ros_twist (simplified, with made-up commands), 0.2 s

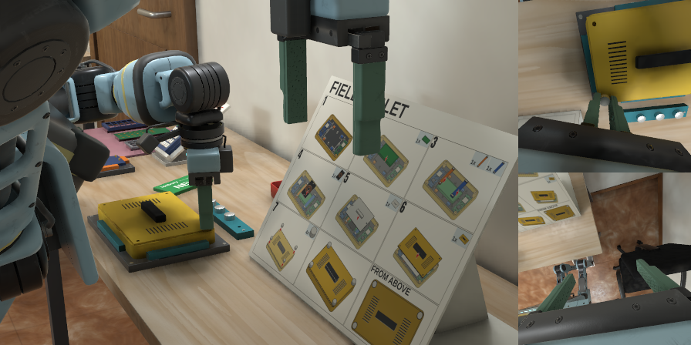R 365 -404 1102, -1 -1 -100, 0 -100 1, 110. L 462 157 811, 0 0 -100, 34 94 0, 16. Base. Camera 21 -1011 1283, 40 87 -31, 90 -43 -3

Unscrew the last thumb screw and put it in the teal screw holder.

right_twist: {linear: {x: 0.000, y: 0.000, z: 0.000}, angular: {x: 0.00, y: 0.00, z: 0.00}}
right_gripper: {position: 0.110}
left_twist: {linear: {x: 0.000, y: 0.000, z: 0.000}, angular: {x: 0.00, y: 0.00, z: 1.00}}
left_gripper: {position: 0.009}
cmd_vel: {linear: {x: 0.000, y: 0.000}, angular: {z: 0.00}}
